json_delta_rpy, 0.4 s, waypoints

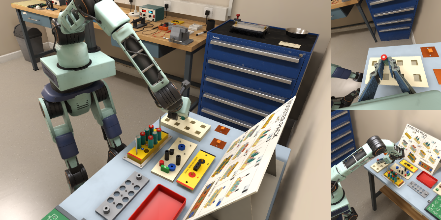R 488 246 904, -35 62 -71, 86 50 1, 17. Base. Camera 1076 -355 1488, -63 54 -56, 64 77 3

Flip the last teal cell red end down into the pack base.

{"arm": {"position": {"x": 6.9, "y": -1.6, "z": 26.1}, "rotation": {"roll": -8.2, "pitch": -4.5, "yaw": -0.8}, "grip": 0.06}}
